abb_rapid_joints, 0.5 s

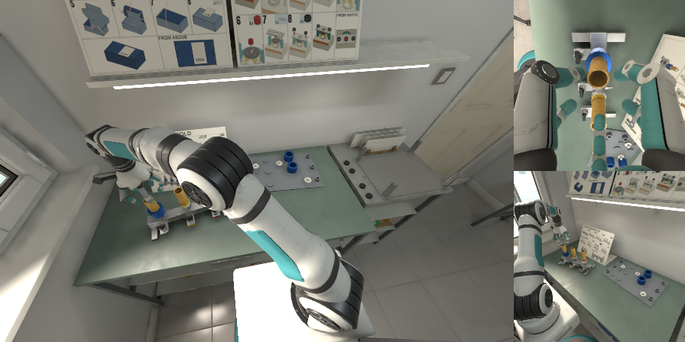R joints -50 42 67 0 71 94, 482 513 235, 0 0 -100, 73 -68 0, 70, tips 0 -43 147, 41 -13 147, 25 35 147, -25 35 147, -40 -13 146. Torso joints 713. Base. Camera 19 177 816, 65 -12 -75, -18 -98 0
MoveAbsJ [-50.4,41.6,66.8,0.0,71.2,93.5], vmax, fine, tool0;
g_MoveTo 69.7;
Set_thumb [0.0,-43.2,146.5];
Set_index [41.0,-13.0,146.6];
Set_middle [25.2,34.5,146.7];
Set_ring [-24.8,34.6,146.5];
Set_little [-40.3,-13.5,146.2];
Set_torso [713.4];
Set_base [0.0,0.0,0.0];

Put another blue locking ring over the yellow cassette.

MoveAbsJ [-41.7,32.3,81.7,0.0,65.8,79.6], vmax, fine, tool0;
g_MoveTo 69.8;
Set_thumb [0.0,-43.3,146.5];
Set_index [41.3,-12.9,146.6];
Set_middle [25.3,34.9,146.7];
Set_ring [-24.4,34.0,146.5];
Set_little [-40.6,-13.7,146.1];
